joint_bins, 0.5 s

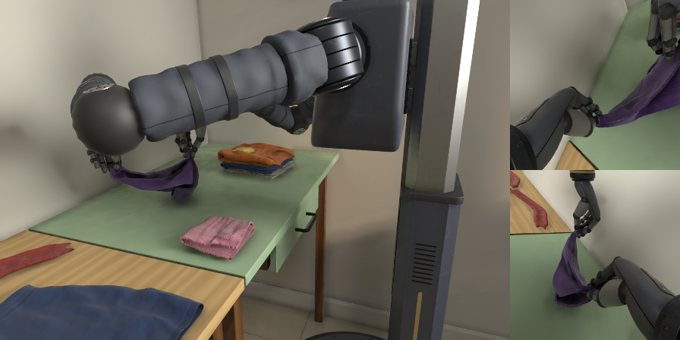R joints 44 25 -56 122 20 -84 45, 497 -5 937, 19 9 -98, 89 40 21, 0, tips 15 37 125, 21 52 126, 4 51 126, -13 47 122, -27 49 109. L joints 73 47 -75 95 75 -56 7, 599 163 938, 0 0 -100, -76 65 0, 0, tips 15 -48 121, 23 -59 127, 3 -53 125, -12 -49 122, -28 -50 109. Torso joints 685. Base. Camera -70 824 1201, 39 -87 -31, -92 -39 -4

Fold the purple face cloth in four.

128 128 128 128 128 128 128 0 128 128 128 128 128 128 128 128 128 128 128 128 128 128 128 128 128 128 128 128 128 128 0 128 128 128 128 128 128 128 128 128 128 128 128 128 128 128 128 128 128 128
